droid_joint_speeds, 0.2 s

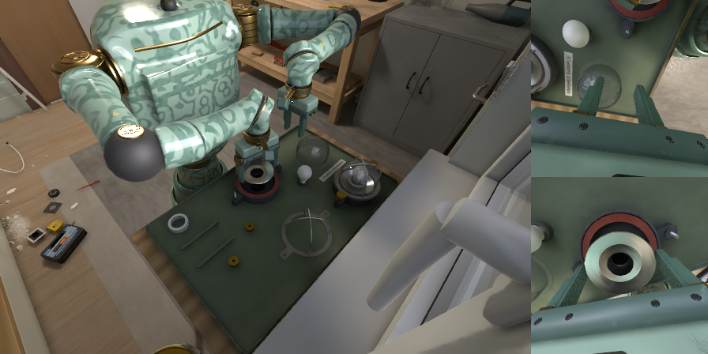R joints 100 12 -101 110 116 -95 138, 373 4 86, 0 0 -100, -20 -98 0, 101. L joints 102 46 -92 130 127 -108 28, 370 163 147, 0 0 -100, -100 1 0, 45. Torso joints 307. Base. Camera 758 -354 649, -47 47 -75, 71 70 0

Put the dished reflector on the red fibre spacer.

[-0.08, -0.02, -0.08, 0.01, -0.22, 0.05, 0.05, 0.14, 0.00, 0.00, 0.00, 0.00, 0.00, 0.00, 0.00, 0.59, 0.000, 0.000, 0.000, 0.00]
